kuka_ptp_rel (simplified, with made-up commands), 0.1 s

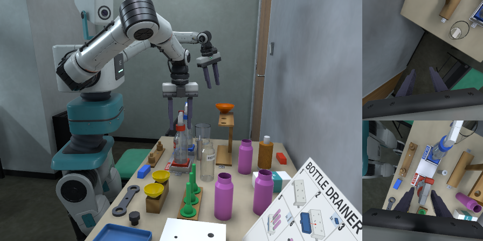R joints 126 34 -123 117 -68 67 158, 386 -138 181, 0 2 -100, 100 4 0, 56. L joints 121 41 -119 76 -78 80 -33, 596 328 270, 23 11 -97, -87 -43 -26, 46. Torso joints 394. Base. Camera 337 -1082 483, 5 96 -28, 100 -6 -1

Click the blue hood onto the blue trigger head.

R: PTP_REL {A1 0.20, A2 0.07, A3 0.18, A4 -0.07, A5 0.26, A6 0.27, A7 -0.12}
